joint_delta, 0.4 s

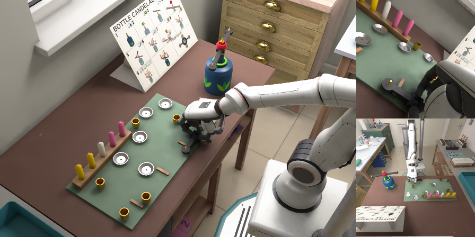R joints 11 -21 147 -1 20 -10, 459 -50 791, 1 0 -100, 99 -16 1, 12, tips 24 42 154, 26 89 156, 9 62 94, -14 58 85, -30 57 76. Torso joints 321. Camera 188 834 1934, 24 -62 -75, -93 -37 1

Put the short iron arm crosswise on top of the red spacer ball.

R497468476456564518488t502515495i502485493m500501495r499502496l500501496
